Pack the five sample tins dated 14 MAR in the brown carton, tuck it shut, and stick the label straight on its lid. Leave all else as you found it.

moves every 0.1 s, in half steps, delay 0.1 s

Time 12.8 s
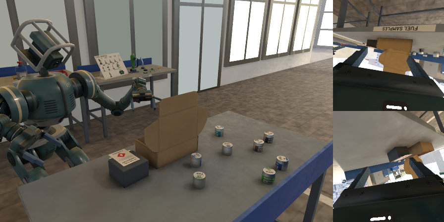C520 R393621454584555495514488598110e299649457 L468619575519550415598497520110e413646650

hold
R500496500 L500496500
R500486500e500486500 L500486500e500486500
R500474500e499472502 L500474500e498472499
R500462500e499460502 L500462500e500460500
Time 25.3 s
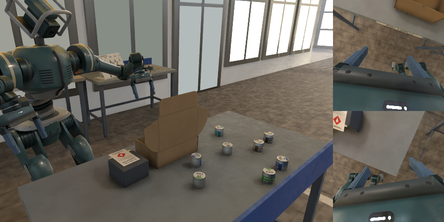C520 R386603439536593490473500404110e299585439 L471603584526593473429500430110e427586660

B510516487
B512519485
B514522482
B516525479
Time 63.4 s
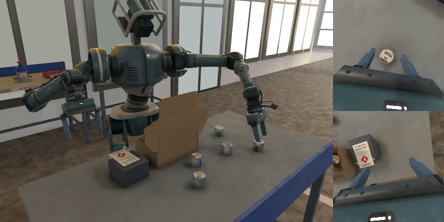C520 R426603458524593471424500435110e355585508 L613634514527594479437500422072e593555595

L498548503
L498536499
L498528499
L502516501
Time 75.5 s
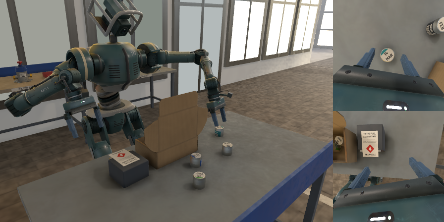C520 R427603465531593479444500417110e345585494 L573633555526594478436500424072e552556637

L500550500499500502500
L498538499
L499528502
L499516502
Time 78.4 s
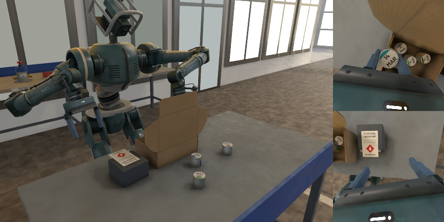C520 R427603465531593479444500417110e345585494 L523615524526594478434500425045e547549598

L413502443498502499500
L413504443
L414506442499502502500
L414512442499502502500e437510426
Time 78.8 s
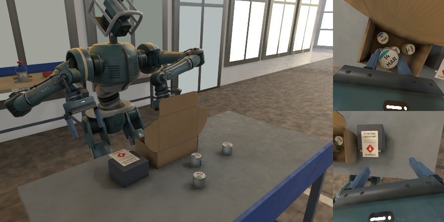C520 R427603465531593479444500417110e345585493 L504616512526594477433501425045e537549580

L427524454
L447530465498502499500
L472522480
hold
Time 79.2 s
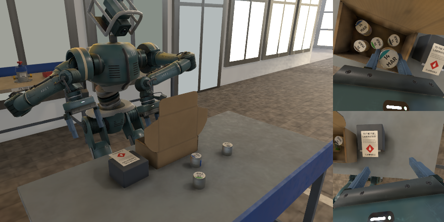C520 R427603465531593479444500417110e345585494 L488620502526594477433500426045e525552567

hold
hold
L498528506
L497556510
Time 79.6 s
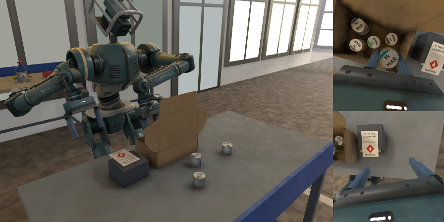C520 R427603465531593479444500417110e345585494 L487621501525594477432500426045e524553566

L497574510
L499574504e492534494
L499564502
L500550500
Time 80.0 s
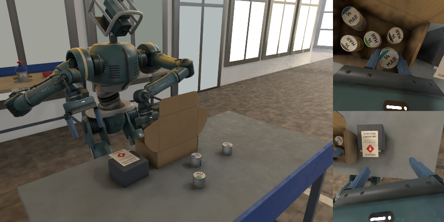C520 R427603465531593479444500417110e345586493 L487635503526594477432500426045e523561565

L500534500
L500528500
L500514500
L500504500500500500510
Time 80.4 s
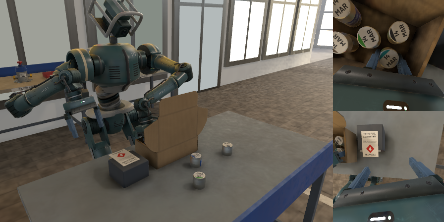C520 R427603465531593479444500417110e346586493 L487644502526594477433500426045e522566565

L500502500
hold
hold
R503500500500498500500 L500494500
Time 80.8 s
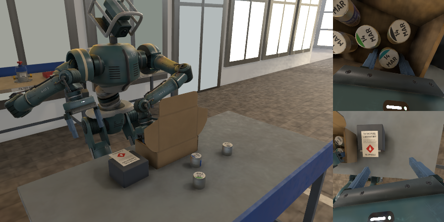C520 R427603465531593479444500417110e346586493 L487645502526594477433500426055e522566565

R514498498498488496500 L500468500
R529496494497478493500 L503440502500502500500
R540496492497470490500 L519426511500510500500
R547494492495464489500 L539424525498520499500e550444540
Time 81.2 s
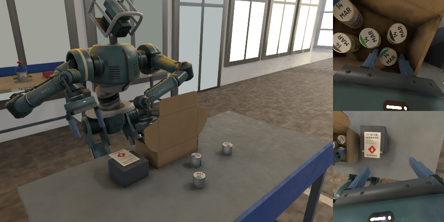C520 R430602465535592480451500413110e347587493 L487638503525594477432500427055e523563565

R550494491495462487500 L556438535495530497500e564444562
R549494493495464487500 L564458541493534495500
R549496493496464488500 L568476543495536497500
R549492493499464487460 L569478541495538497500
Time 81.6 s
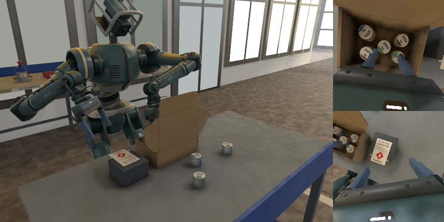C520 R440601463547587488476500403110e353590491 L497625509522592469419500441055e535553577

R549492493499464487460 L568482543495538497500
R546494494499464487460 L569482541492536497500e544480600
R548494495500462486460 L572482541492536497500e536484601
R548494495502462487460 L571482538492536497500
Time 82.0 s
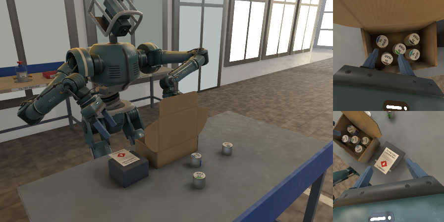C520 R451600461556583502503500400088e361592488 L512621518515590459406499466055e547549598

R545494495502462487461 L572480536491536499500
R545494495504464488500 L575476536491538499485
R545492495504464488500 L578470531490538500500
R545492495504462488500 L579466524488536499500
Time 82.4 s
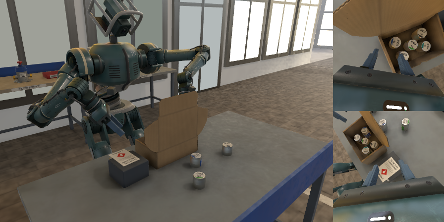C520 R461598460561577519530500405052e372594485 L527616526504587450400500492052e552548620

R545492495506462487500 L574462516487536501500
R542494496506464487500 L566460510487536501500
R538494495507468490500 L559460503486536502500
R530494496505474493500 L548464497488538504500
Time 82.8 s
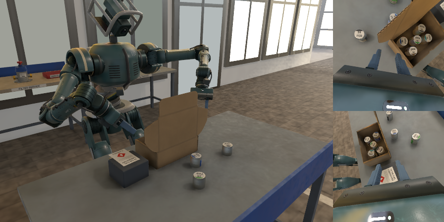C520 R470597459560570539555500416040e387591482 L543608530490582443402500518040e552549635

R517496497502484497500 L536468494487538505500
R506500499 L525476493487536505500
L517480493489536505500
L513484492489538505500e503512468
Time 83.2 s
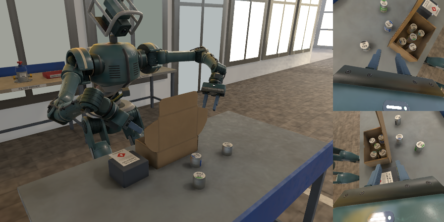C520 R474596459556567549565500424040e394588481 L552601530471575441410499543040e552553635

L510488493491538506500e502508462
L509492494491536506500
L505494496493532507500
L502496497494526505500
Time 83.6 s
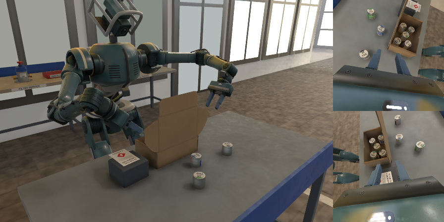C520 R474596459556567548565500424040e394588481 L555598528453570446425500566040e553556627

L500498497496514502500
hold
hold
L502500501502500501500
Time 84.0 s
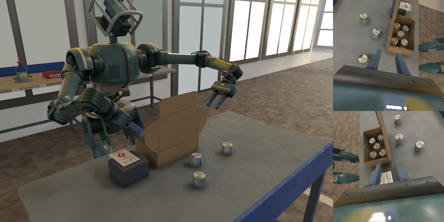C520 R474596459556567548565500424040e394588481 L555597528445567450433500574040e553557622

hold
R505510503 L496504492
R515528510 L485514480500502500500
R524542517500500500495 L475526470500502500495
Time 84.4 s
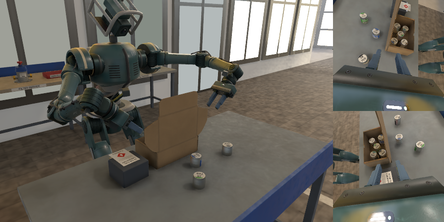C520 R475597459556567548565500424040e394589481 L555598528444567450433500574040e552557622

R529544521 L469534468500502500500
R530540524500500500495 L471534472498502499495
R530536526 L471534475500502500495e497508480
R522526521500500500495 L478526482500500500495
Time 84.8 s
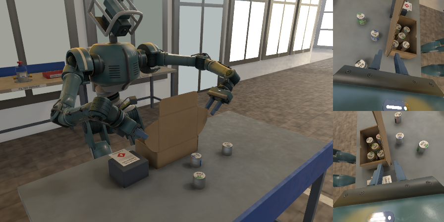C520 R480605463556567548565500424030e396593483 L549604521444567451434500576033e552561617

R510512510 L490512490500500500495
R502502501500500500497 L497502498500500500495
L500498500500500500496
R500500500500500500495 L500500500500500500495
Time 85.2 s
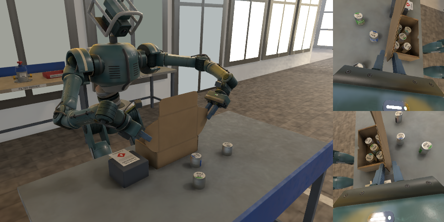C520 R483609466556567548565500424022e397596484 L546607519443567452435500576023e552561615

hold
R500498500500500500495 L502500501500500500495
hold
R500500500500500500497 L500500500500500500496
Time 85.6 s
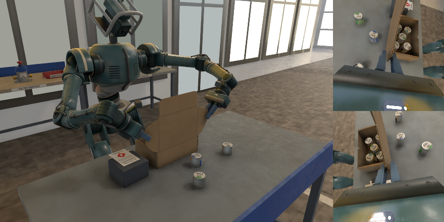C520 R483609466556567548565500424012e397596484 L546607519443567452435500576013e552561615

hold
R500500500500500500497 L500500500500500500497
hold
L500500500500500500497
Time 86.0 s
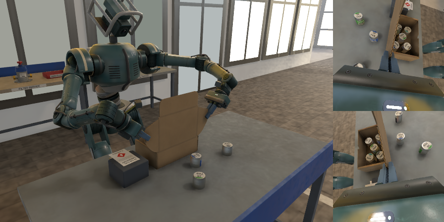C520 R483609466556567548565500424003e397596484 L546607519443567452435500576003e552561615

hold
R499500502498506499497 L499500502500492500500
R494500505498518499500 L495500507501480498505
R492500511500530500500 L490500510500470500500
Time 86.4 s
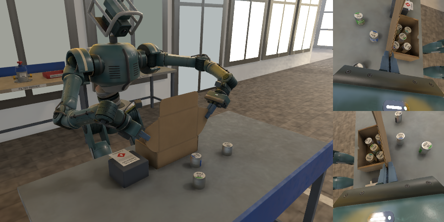C520 R483609466557567548564500423002e397596485 L546607519444567451433500575002e552561616

R491500513500536500505 L486500512500464500500
R492500514500538500500 L485502511500462500500
R494500515500540500500 L485502511500462500500e500476544
R496500517500540500500 L484502508502462501500
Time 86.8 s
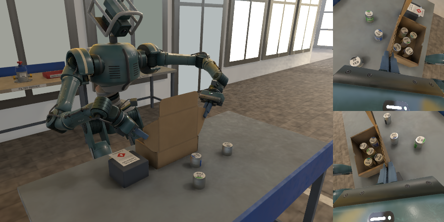C520 R481609468567567532543500410002e387602488 L544607521459567438417501555002e553559628

R496498517500540500500 L484502508503460500500
R497498518500538500500 L484504506503462500500
R498498516499536502500 L484504506502462501500
R500498514499536502500 L484504506502464501500
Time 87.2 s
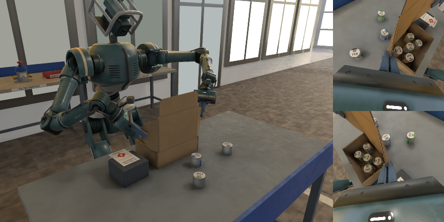C520 R480608472574567512516500401003e378606492 L540607523478567429405501530002e552552634

R500500514500534500500 L483504503502468501500e499486494
R500500514500534500500 L483504500503468500500e502508494
R503498517500536500500e514520515 L483504500502464501500
R506498516500538500500 L483504500502460501500
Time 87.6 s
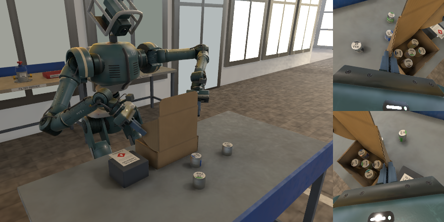C520 R480608475574566493490500400003e376609496 L537607523497567426400501505002e552549634

R506498516502540501500 L483504496502460501500
R506498516502540501500 L483502493502462501500
R507498515500538500500 L483502493502462501500e503508451
R508498516500538500500 L484502491500460500500
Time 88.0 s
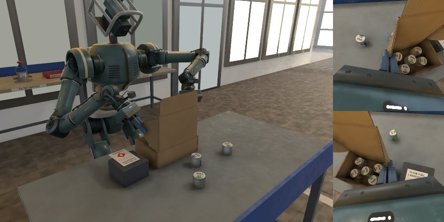C520 R481608479569567472462500408003e381614499 L533607523518567428403500476002e553554630

R508498516498538499500 L484504491498460499500
R508500516497538498500 L486504492497462498500
R507500517495536494500 L485506494495462497500
R506504519491534491500 L483508496490464493500e486520429
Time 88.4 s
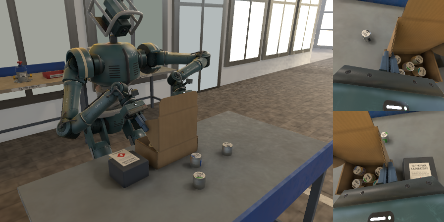C520 R483608482559566453437500422003e391618504 L529608522538566435414500450002e552557617

R502508518488530486500 L481514499485470490500
R498514520482526480500 L480518503479474485500
R493516520477516477500 L481522509475484480500
R490520517473508476500 L485524514473492479500
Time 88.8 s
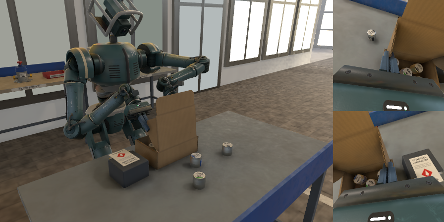C520 R483610486552555434421501439003e394622511 L525610522557555439427499431002e549563603

R487522515470500476500 L487528515473498476500e485544480
R485524514470496476500 L490530515473500476500e486542482
R486526512469496478500 L491530513474504474500e486548492
R489526509469494478500 L492530514476506475500e484562508
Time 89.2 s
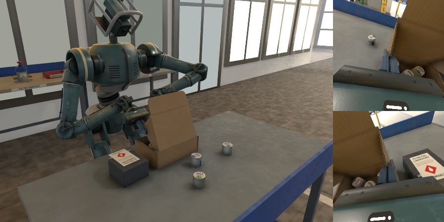C520 R480615490558530424420504440003e380625517 L522615525566530432429497430002e546573599

R490524507472494480500 L494530513477504477500e483568517
R493522507477496484500 L496526509481502482500e483560517
R497512505487498491500 L497516505490500490500e489536512
L499508502497500498500e497512505
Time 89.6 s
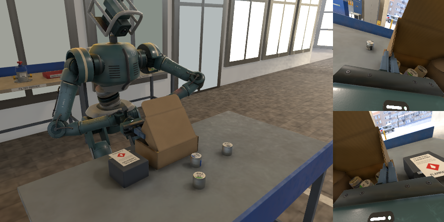C520 R478620492563506423422503437003e370625520 L521620527567506426426497432002e542585601

R501498498499500502500
hold
R501500498500500500516
hold
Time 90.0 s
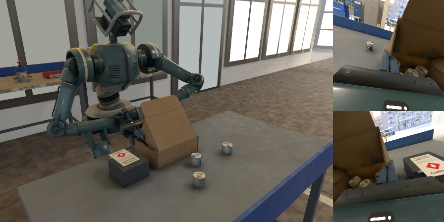C520 R478621492563504423423502437003e370625520 L521621528568503426426497432002e542587601

hold
R500498500
R497498505 L502502501502500501500
R476498530
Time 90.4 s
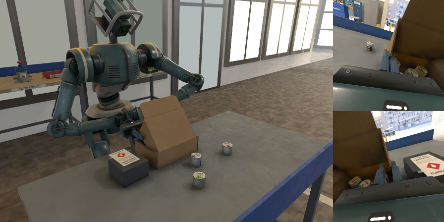C520 R478621492564503423423503437019e370625520 L521621527567503426426498433002e542587601

R453498553
R438494547501496506500
R434486517501490508500e426460477
R441478476504482512500e421430439
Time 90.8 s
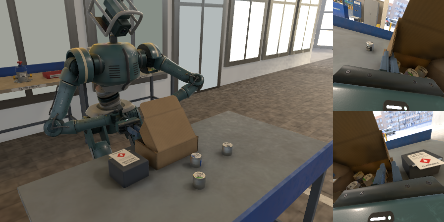C520 R470620500564505424423502436019e362623523 L521621527567503426426498433002e542587601

R458472441504478518500e428406415
R491462420503476520500e455400404
R518456409503474520500e481400406
R530454409505474521500e496402416
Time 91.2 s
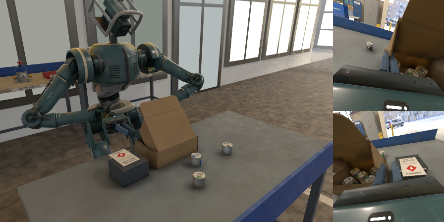C520 R461614490574514434434495425019e348606507 L521621527567503426426498433002e542587601

R535454417507474522540e505406427
R537452438508472523540
R539454462508470523540
R543458484508468523540
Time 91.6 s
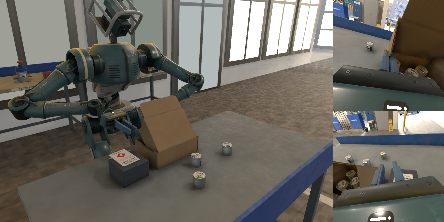C520 R469604473582529451452489413029e349586492 L521621527567503426426498433002e542587601

R543462498508468523540
R541464512507468525540
R538470519507468525534
R536476525507468525500
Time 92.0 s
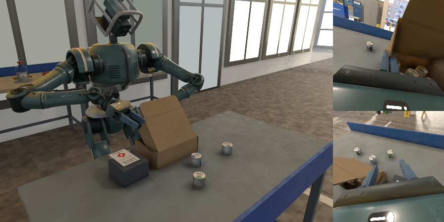C520 R477595472585545472475487404065e356576483 L521621527567503426426498433002e542587601

R532482528507468525500
R531486532507466525500
R530488534507466525500
R527488534507468525500
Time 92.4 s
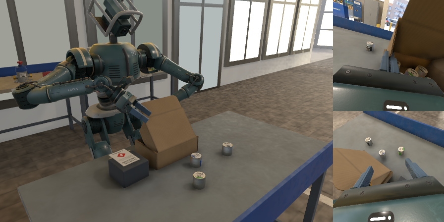C520 R485591477580560494501489401090e367571478 L521621527567503426426498433002e542587601

R526490536505468523500
R525490537507468522500
R522492538507468522500
R523492536505468523500
